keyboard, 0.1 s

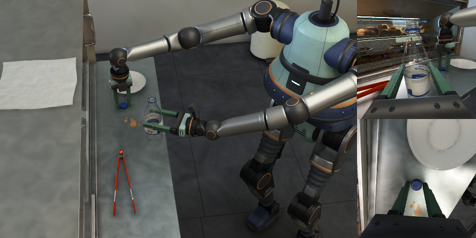R -230 1338 1506, 0 100 0, 96 0 29, 35. L -114 1239 1323, -96 -1 28, 28 -1 96, 62. Camera 1352, -1 69 73, 100 1 0

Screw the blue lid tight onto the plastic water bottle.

R> x3 L> x2
